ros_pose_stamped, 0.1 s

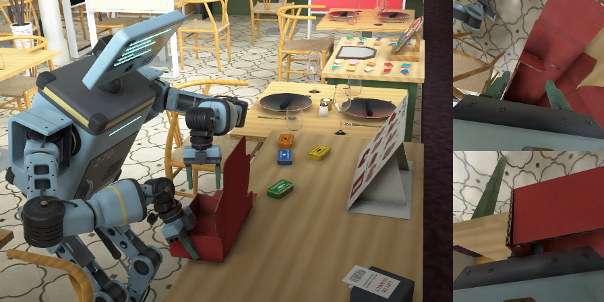R 532 -213 802, 46 7 -89, -15 99 0, 9. L 451 -2 894, 9 -16 -98, 93 36 3, 74. Base. Camera 1196 -1307 1692, -41 81 -42, 90 44 -4
right_pose: {position: {x: 0.5315, y: -0.2130, z: 0.8015}, orientation: {x: -0.076, y: 0.968, z: 0.018, w: 0.239}}
right_gripper: {position: 0.0089}
left_pose: {position: {x: 0.4506, y: -0.0020, z: 0.8938}, orientation: {x: 0.563, y: 0.821, z: -0.040, w: 0.081}}
left_gripper: {position: 0.0737}
base: {forward: 0.0000, left: 0.0000, turn_left: 0.000}

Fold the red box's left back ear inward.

right_pose: {position: {x: 0.5315, y: -0.2129, z: 0.8004}, orientation: {x: -0.076, y: 0.968, z: 0.018, w: 0.238}}
right_gripper: {position: 0.0000}
left_pose: {position: {x: 0.4542, y: 0.0428, z: 0.8977}, orientation: {x: 0.434, y: 0.892, z: -0.042, w: 0.117}}
left_gripper: {position: 0.1097}
